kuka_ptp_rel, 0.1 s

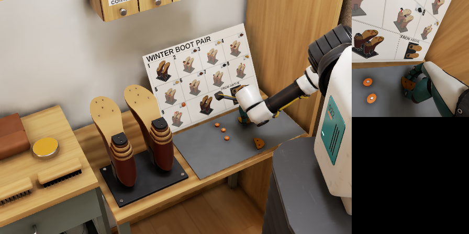R joints -39 46 83 8 -63 127, 95 -621 763, 1 0 -100, -32 -95 0, 27, tips 15 27 124, 24 68 125, 6 70 125, -10 41 59, -22 41 54. Torso joints 459. Base. Camera 368 581 1912, -1 -73 -68, -100 6 -4

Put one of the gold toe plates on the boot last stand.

PTP_REL {A1 2.65, A2 -1.07, A3 -0.16, A4 1.76, A5 -4.98, A6 2.70}
GRIP(12.2)
